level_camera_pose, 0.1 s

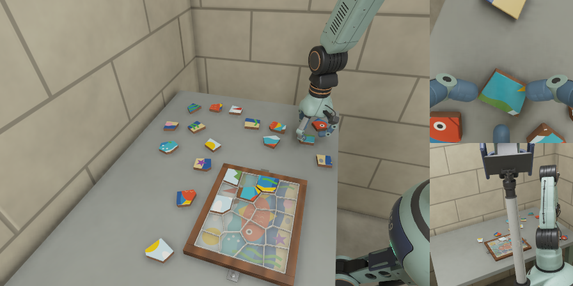R 274 551 688, -2 100 1, -96 -2 28, 51, tips 0 -33 134, 29 17 135, -30 17 135. Base. Camera 580, -3 64 77, 100 5 0
R568638422498600501404498528051t500500500i500500500m500500500 B500500500

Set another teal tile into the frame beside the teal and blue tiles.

R568638422498600501404498528052
